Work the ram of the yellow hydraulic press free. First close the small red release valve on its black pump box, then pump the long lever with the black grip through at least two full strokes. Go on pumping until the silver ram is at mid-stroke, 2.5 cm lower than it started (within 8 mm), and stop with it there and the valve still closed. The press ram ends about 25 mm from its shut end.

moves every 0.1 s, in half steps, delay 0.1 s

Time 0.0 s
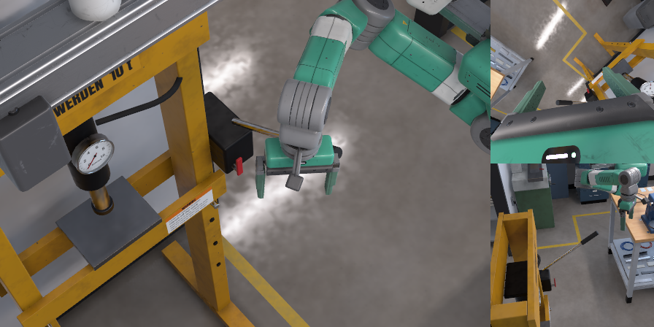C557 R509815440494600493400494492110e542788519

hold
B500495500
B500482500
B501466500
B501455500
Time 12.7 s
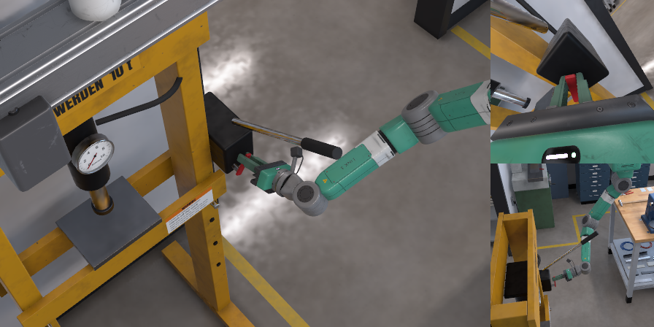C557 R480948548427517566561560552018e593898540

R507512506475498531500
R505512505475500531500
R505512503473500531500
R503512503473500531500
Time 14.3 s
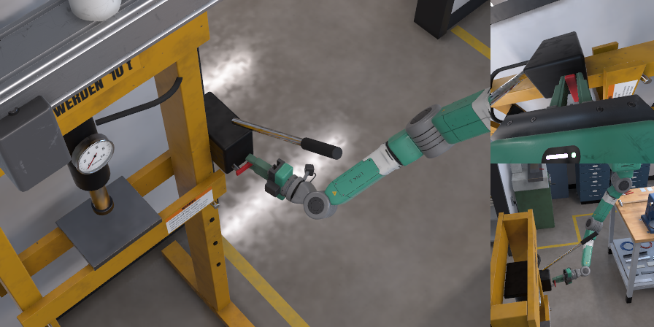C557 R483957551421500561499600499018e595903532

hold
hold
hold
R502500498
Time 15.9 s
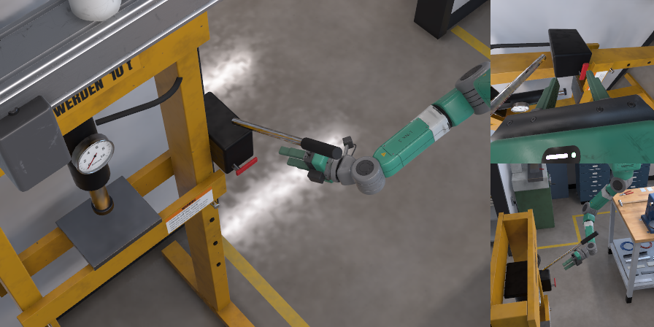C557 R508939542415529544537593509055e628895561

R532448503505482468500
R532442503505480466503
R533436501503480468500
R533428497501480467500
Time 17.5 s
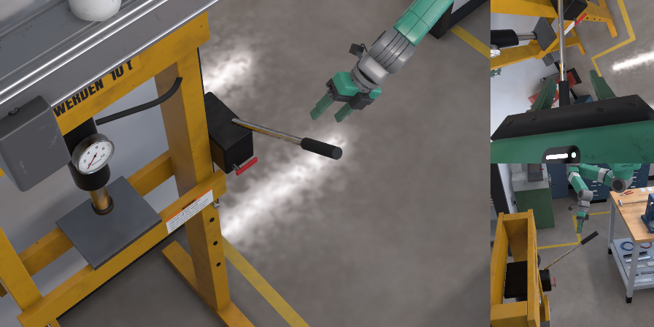C557 R529873521446583486578555529064e622816590

R495480446480496490500
R497488458486498491503
R497492477491498494500
hold
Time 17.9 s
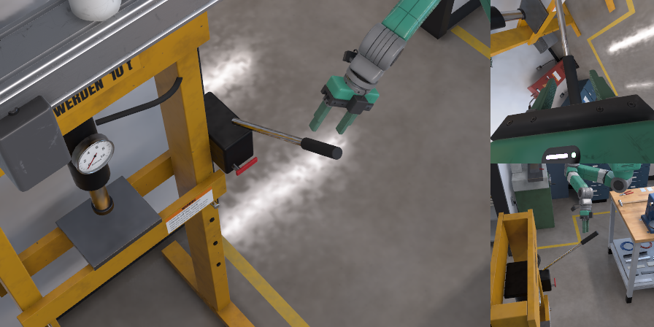C557 R529867509454585473582552524066e615816588

R500500500
hold
hold
hold
R493514496e492496498
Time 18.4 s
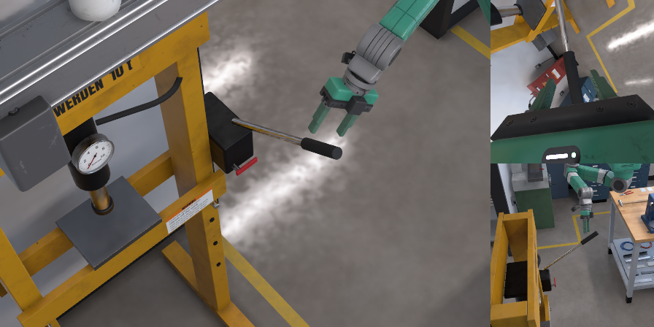C557 R529867508455585471583551523067e614816588

R484528490e480506498
R479536485
R477544485
R477544485
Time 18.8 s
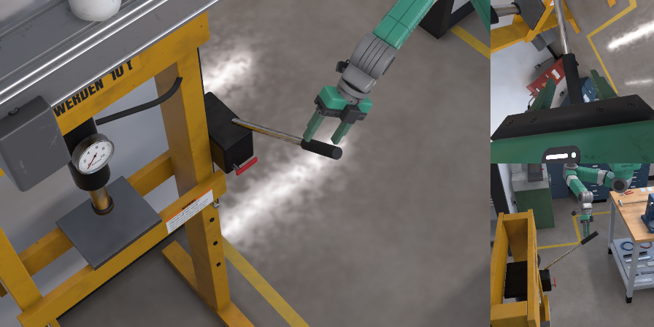C557 R525873506456585471583551523067e610818587

R478538487
R486528491
R489520494
R495510497
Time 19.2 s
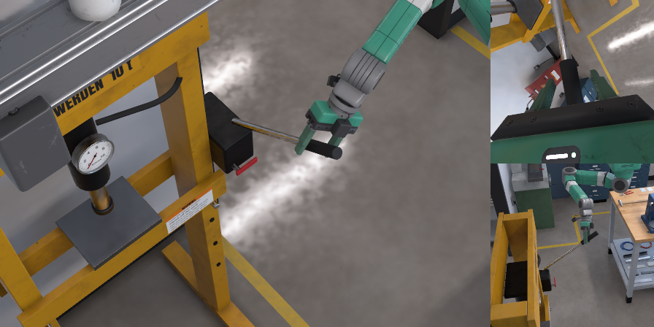C557 R521881504455585471583551523067e604823586

hold
hold
R500500500500500500460
R500500500500500500460
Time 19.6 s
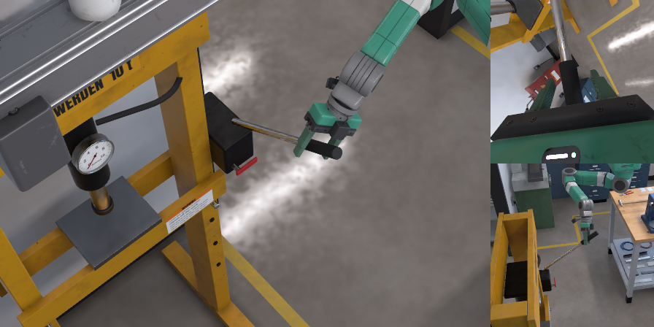C557 R521882503455585471583551523065e603824586

R500500500500500500460
R500500500500500500467
hold
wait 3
R508520493507500506500
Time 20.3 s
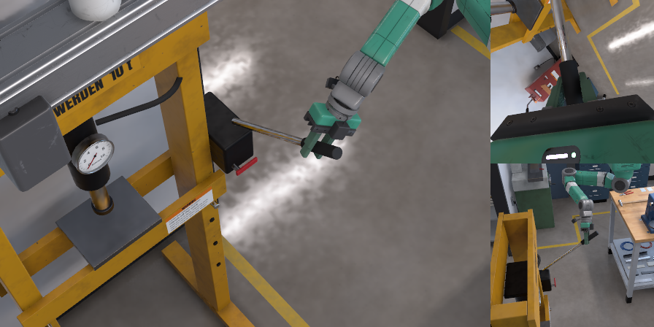C557 R520882503455585471583551523027e603824586

R516540483512500511500
R522564476517500514500
R524580472523498517500
R524588474525498518500
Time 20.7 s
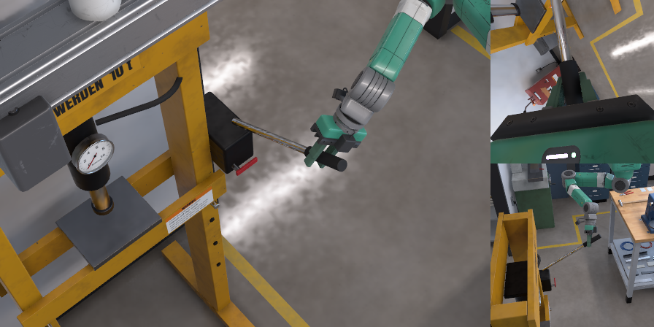C557 R523889500448583478579556526027e600829585

R521590480525498518500
R518594483525498518500e466574470
R513594486525498516500e464570466
R510596492525498516500e470572461
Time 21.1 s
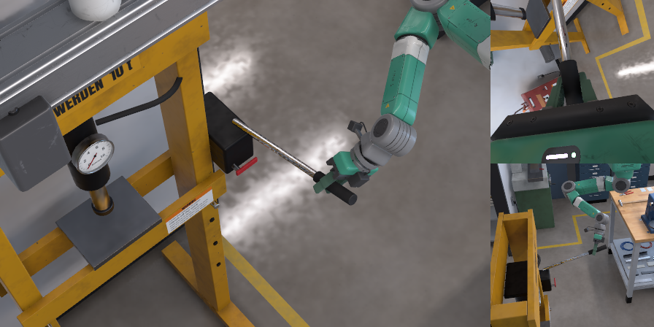C557 R527908495436576492569562537027e593846579

R507598495527500516500e472572457
R502600500527500516500e475570454
R499596504526500514500e479564455
R499584506522500513500e482552459
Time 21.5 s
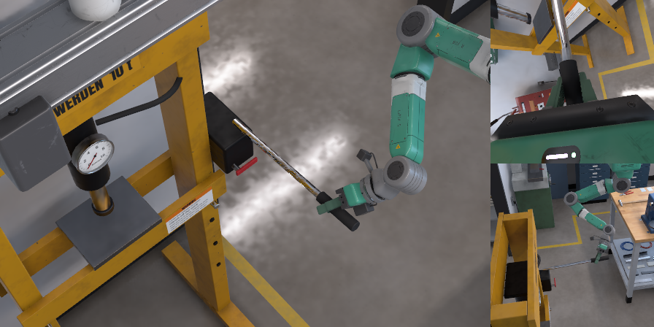C557 R529928493425566504560565548027e589862571

R497560505517500508500e488534471
R499518504507500497500
R502474500496500489500
R502442498487500483500
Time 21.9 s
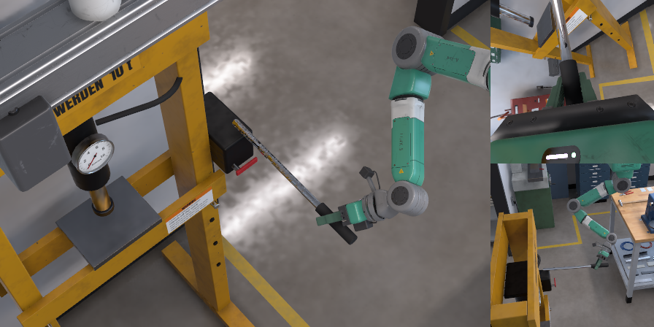C557 R529938493420559510555565553027e587869566

R502424500482500480500
R499414504480500479500
R494412507478498479500
R491414512478498479500
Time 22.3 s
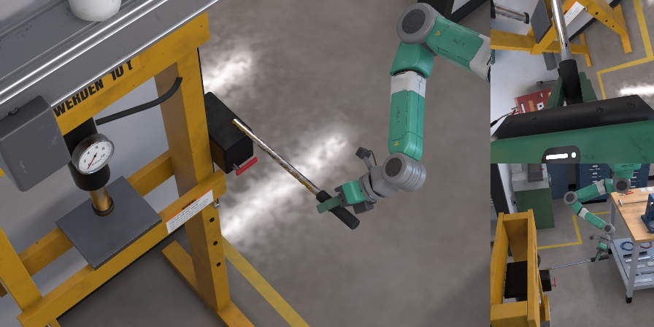C557 R529921493429571501564563544027e590857574

R488414516478498481500
R483416521478500481500
R480416524478500481500e528406524
R477418530478500481500e532412521
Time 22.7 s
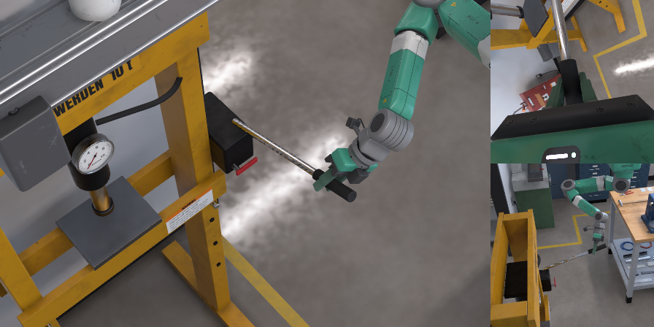C557 R527902496442580487574559534028e595839582

R475424531479500481500
R475436529483500486500
R481456522488502491500
R494494507498502500500
